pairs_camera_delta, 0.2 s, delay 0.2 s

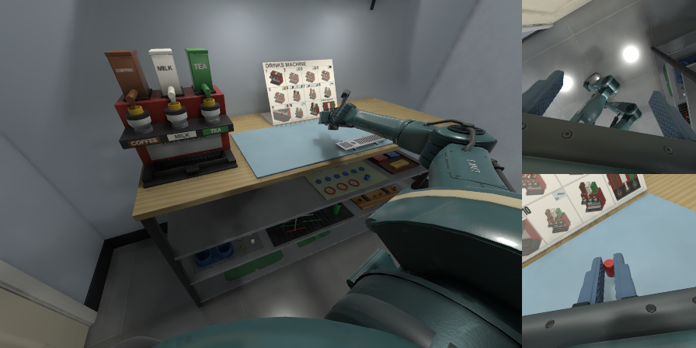R 297 -239 790, 10 -21 97, 99 6 -9, 14. L -505 173 69, 1 78 62, 27 -60 75, 110. Base. Head -34 38. Camera 371, 0 -79 -62

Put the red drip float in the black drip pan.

R: position x=-74 y=+41 z=-57 rotation rx=-0.5 ry=-3.5 rz=-2.8 grip=-14 | L: position x=+0 y=+0 z=+0 | head pan=+0.1 tilt=+0.0
